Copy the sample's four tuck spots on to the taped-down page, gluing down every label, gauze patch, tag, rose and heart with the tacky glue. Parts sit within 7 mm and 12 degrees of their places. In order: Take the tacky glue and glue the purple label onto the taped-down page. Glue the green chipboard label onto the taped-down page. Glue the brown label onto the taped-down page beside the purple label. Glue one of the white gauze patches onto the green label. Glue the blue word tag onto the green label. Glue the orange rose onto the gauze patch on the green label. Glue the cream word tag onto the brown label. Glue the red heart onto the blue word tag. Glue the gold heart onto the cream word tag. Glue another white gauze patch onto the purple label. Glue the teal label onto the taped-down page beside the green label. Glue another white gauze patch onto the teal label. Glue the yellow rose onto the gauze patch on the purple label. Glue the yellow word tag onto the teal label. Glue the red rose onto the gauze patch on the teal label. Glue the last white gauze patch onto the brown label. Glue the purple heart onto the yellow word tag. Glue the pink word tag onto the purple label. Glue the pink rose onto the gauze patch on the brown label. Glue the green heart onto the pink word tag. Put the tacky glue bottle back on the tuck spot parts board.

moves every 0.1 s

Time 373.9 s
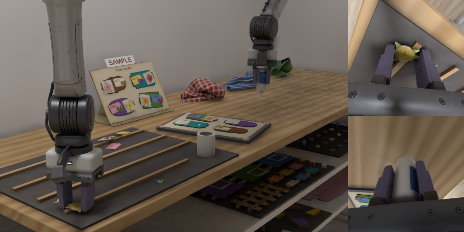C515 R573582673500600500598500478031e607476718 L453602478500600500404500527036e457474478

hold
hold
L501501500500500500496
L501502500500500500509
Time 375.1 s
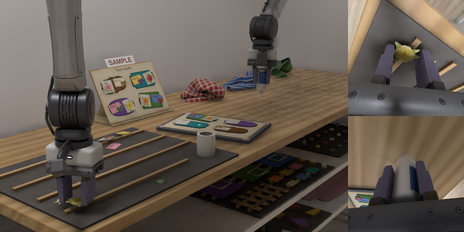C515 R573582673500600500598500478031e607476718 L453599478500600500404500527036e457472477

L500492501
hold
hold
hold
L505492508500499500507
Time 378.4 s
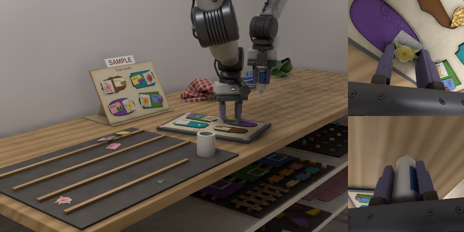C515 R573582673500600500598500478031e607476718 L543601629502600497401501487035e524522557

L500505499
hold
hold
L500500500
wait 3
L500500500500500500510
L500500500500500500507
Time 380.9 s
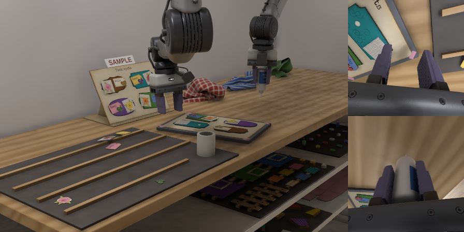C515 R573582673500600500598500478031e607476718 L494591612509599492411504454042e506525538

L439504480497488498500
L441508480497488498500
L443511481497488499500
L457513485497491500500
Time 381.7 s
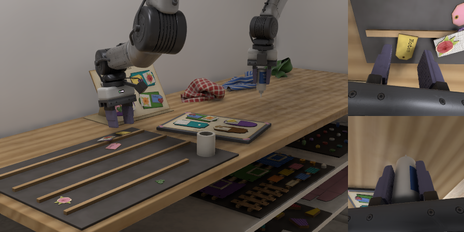C515 R573582673500600500598500478031e607476718 L462598601514598489424503435042e491524538

hold
L501504500500500500496
L502509500
L502512499
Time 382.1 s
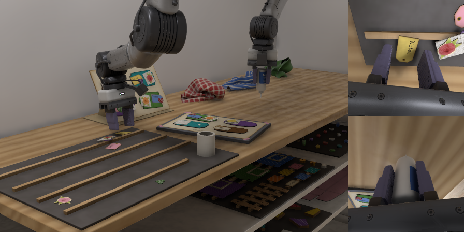C515 R573582673500600500598500478031e607476718 L463600601514598489424503435042e492524539

L502512499
L502510499
L501507500
hold
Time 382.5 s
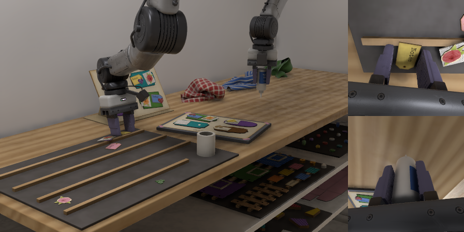C515 R573582673500600500598500478031e607476718 L463603601514598489424503435039e492525540

hold
L500501499500500501497
hold
L500501499500500500500
L500501499500500500497
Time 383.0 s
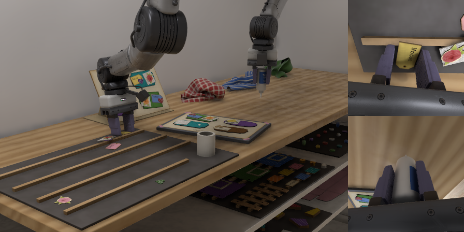C515 R573582673500600500598500478031e607476718 L463603601514598489424503435036e492525540

hold
L500501499500500500497
hold
L500501499500500500497
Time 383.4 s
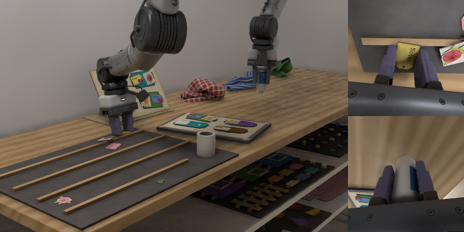C515 R573582673500600500598500478031e607476718 L463603601514598489424504435030e492525540

hold
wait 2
L500496499
L500491499
L500484500
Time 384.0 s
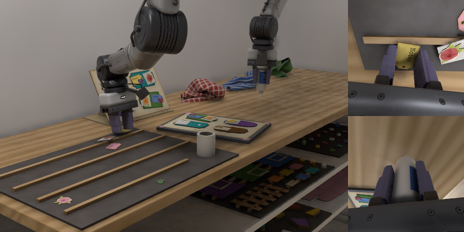C515 R573582673500600500598500478031e607476718 L463601601514598489424503435030e492525539

L500481500
L500486500
hold
L500500500
hold
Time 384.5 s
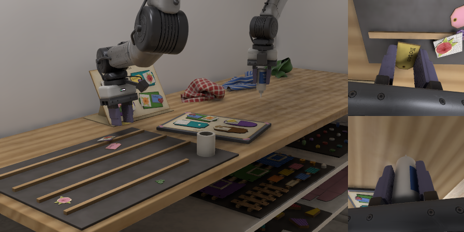C515 R573582673500600500598500478031e607476718 L463596601514598489424503435030e492524537

L501499501
L508494503500498501500
L519488506500494502500
L537487511501490504500
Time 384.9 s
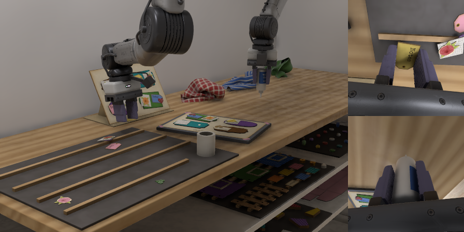C515 R573582673500600500598500478031e607476718 L468593602512599490428502431030e495524537

L552490516502487505500
L561495519502485505500e546498503
L562498520502485505500
L560502519502485505500
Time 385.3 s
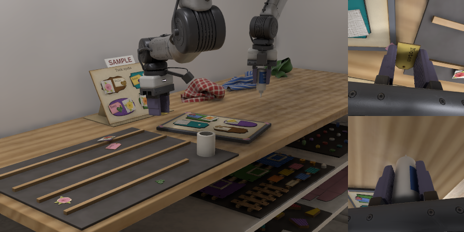C515 R573582673500600500598500478031e607476718 L492591610507600495444499417030e513524538

L561506519502485505500
L559511518503485504500
L554515517503486504500
L537518511502490503500
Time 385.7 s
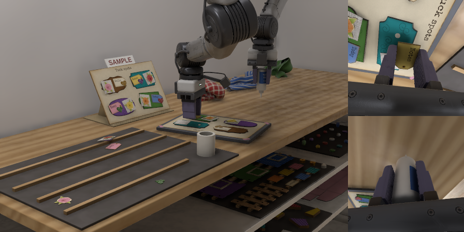C515 R573582673500600500598500478031e607476718 L515596617501600499462499408030e531520543

L521517507502494502500
L506514503501497501500
L502510500
L500507500
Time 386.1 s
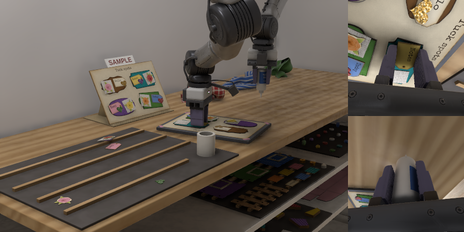C515 R573582673500600500598500478031e607476718 L518602618500600500465500406030e534519546

L500504500
L500502500
hold
hold
L500500500
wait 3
L500500500500500500508
hold
hold
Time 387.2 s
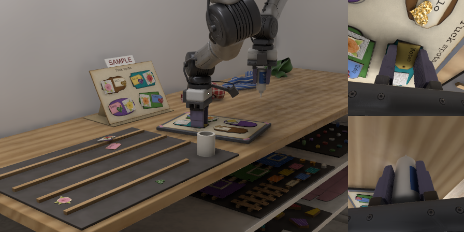C515 R573582673500600500598500478031e607476718 L518602618500600500465500406030e533519546

hold
hold
hold
R496499497 L500498501
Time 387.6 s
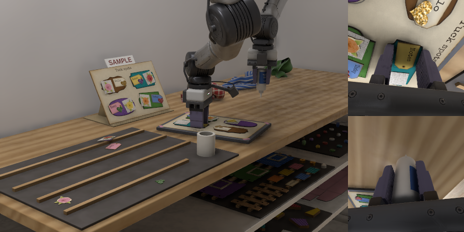C515 R573582673500600500598500478031e607476718 L518602618500600500465500406038e533519546

R487497491 L500493500
R473496481 L497487499
R458496470 L491484495499503499500
R446498462 L479482490498508498500
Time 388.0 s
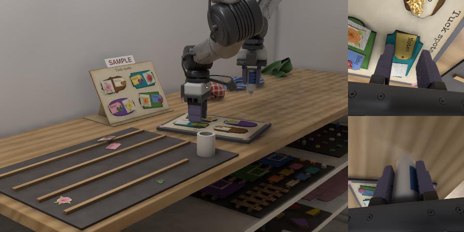C515 R560580664500600500598500478031e601483717 L516597617501600499463500407038e534519545

R441499459 L462483482497512497500
R440500458 L448485476497515496500
R441501459e450538477 L441489474497517495500
R442502459e447534474 L441494473497517494500
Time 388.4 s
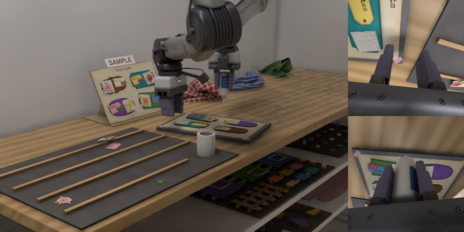C515 R536580647500600500598500478031e583499708 L496591607506600494443499418038e522522537

R442503460 L441497473497517494500
R443505459 L441499473497516494500
R444508460 L441502473497516494500
R451509465 L442505474497516494500
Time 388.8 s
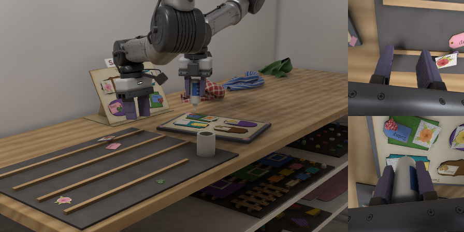C515 R513583630500600500598500478031e562511694 L471591596513598488426502433038e502524531

R465510476 L444508475498516494500
R481510487 L452511478499514495500
R493506495 L467513485499510496500
L482512492499506497500
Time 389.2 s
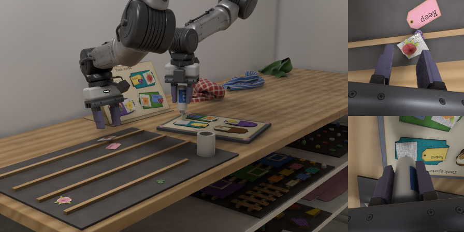C515 R506586625500600500598500478031e554514686 L454596588517597484416506447038e485522530

L494507497500503499500
L498502499
R500500500
L500500501500500500500
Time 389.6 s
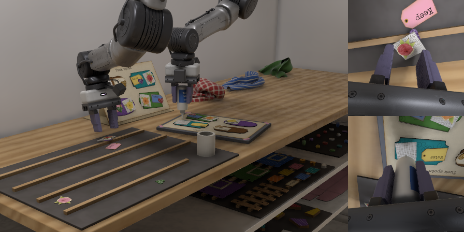C515 R506586625500600500598500478031e554514686 L453597588517597483415506448038e484522530

hold
R500500500500500500504
R500505500 L501504500500502500500
R500510500 L502508500500504500500
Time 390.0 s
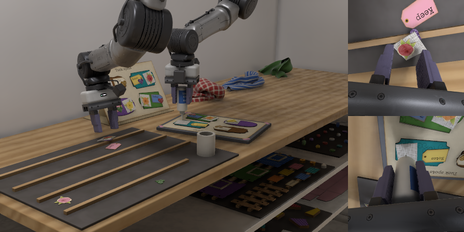C515 R506588626500600500598500478031e554514686 L453598588517597483414506450038e484522530

R501509500 L502511499500504500500
L502512498
R501496499 L502510498
R503489498 L501507499
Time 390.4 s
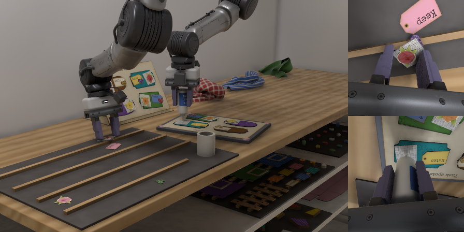C515 R506588625500600500598500478031e554515685 L454602587517597483412506452038e483522532

R503490498 L500504499
hold
R500499500 L500502500
hold
R501499500500500500507 L500502500500500500497
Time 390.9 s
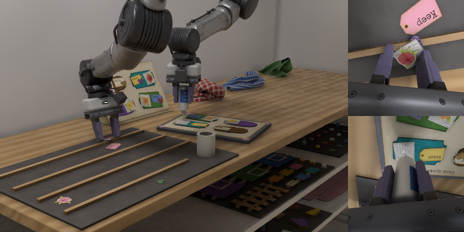C515 R507586625500600500598500478031e554515686 L454603587517597483412506452038e484522532

R516499492
R535498482
R549498475
R550498475e525506492
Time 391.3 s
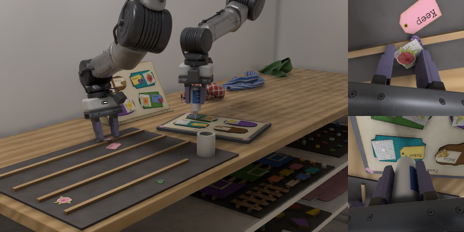C515 R518585619500600500598500478031e561516684 L454603587517597483412506452035e483522532

R549499475 L501502500500500500497
R548501475
R550503474 L501502499500500500497
R548504475
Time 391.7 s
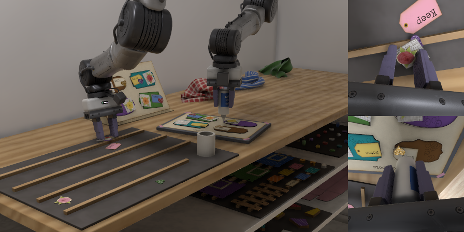C515 R538586609500600500598500478031e572519680 L454603588516597483412506452029e483522532

R534507482 L501501499500500500497
R516511492
R503510499
hold
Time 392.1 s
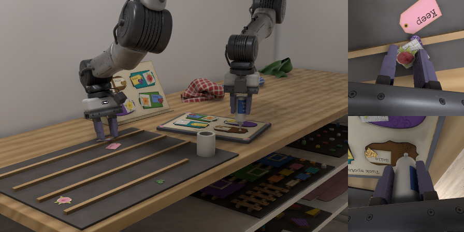C515 R547589604500600500598500478031e577520676 L454603588516597483412506452028e484522532

R500496500
R500489500
R501481502 L501498499
R502474504e501496510 L501493499
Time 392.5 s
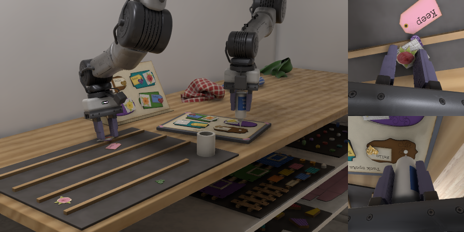C515 R547586604500600500598500478031e578519677 L454602587516597483412506452028e484522532

R510465515e507490521 L500489500
R519459528 L499489500
R528461541 L498492497502506500500
R533468548 L496496490505514500500
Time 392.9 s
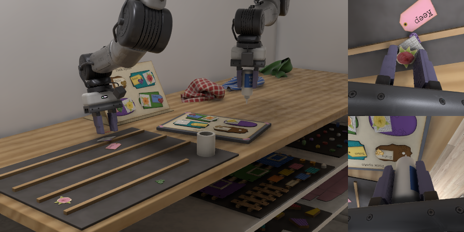C515 R554570614500600500598500478031e584513689 L454598587516597483411507455028e483521529

R535477552 L490499479509526501500
R536483554 L486500471512537502500
R538488555e536446544 L484502467512542504500
R538492555e534441539 L484505468511542505500
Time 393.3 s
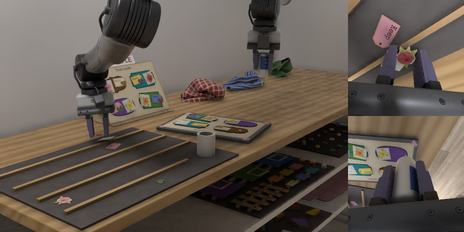C515 R568562636500600500598500478031e599494708 L449598577507599492400507500028e477515514

R537496555 L488507476509534505500
R536499553 L492507485506523504500
R529502542 L497508494503512502500
R519504529 L499507498
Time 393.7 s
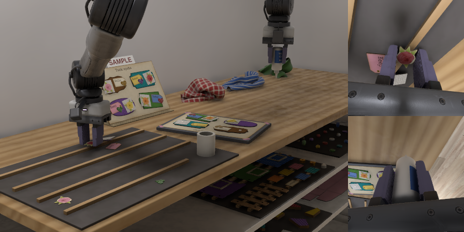C515 R583561656500600500598500478031e611471719 L445601569500600500407500536028e472510507

R509505514 L499504499
L499502499
hold
hold
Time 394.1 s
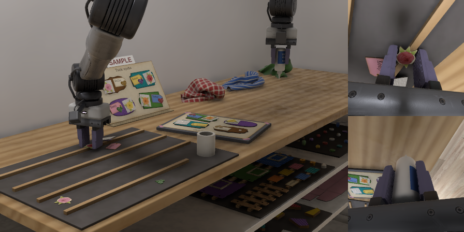C515 R585563660500600500598500478031e613468719 L445602569500600500407500537028e472510507

hold
hold
hold
L500500501500500500496
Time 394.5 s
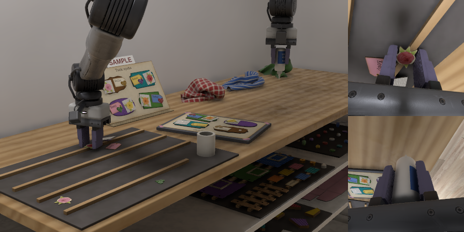C515 R585563660500600500598500478031e613468719 L445602569500600500407500537028e472510507

L500501501500500500509
L500502500
L500503500
hold
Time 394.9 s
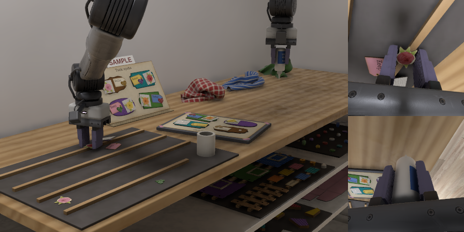C515 R585563660500600500598500478031e613468719 L445603569500600500407500536028e472510508

L500501500
L500496500
L500490500
L500486499
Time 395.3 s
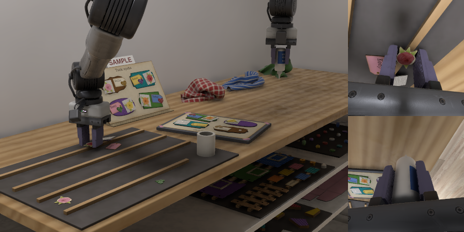C515 R585563660500600500598500478031e613468719 L445601569500600500407500537028e472510507

L500487499
L500492500
hold
hold
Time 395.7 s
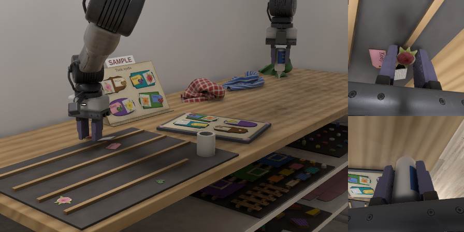C515 R585563660500600500598500478031e613468719 L445597569500600500407500537028e472509505

hold
hold
L508494507500502500507
L517487516500505500500
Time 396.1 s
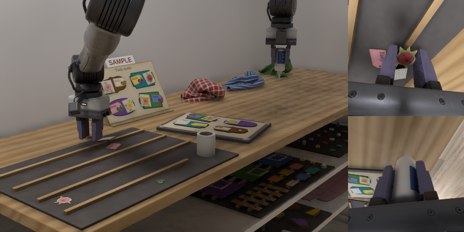C515 R585563660500600500598500478031e613468719 L446597570500600500407500537028e472509505

L534486530500508500500
L546489542500511500500
L554492550500512500500
L554495551500512500500
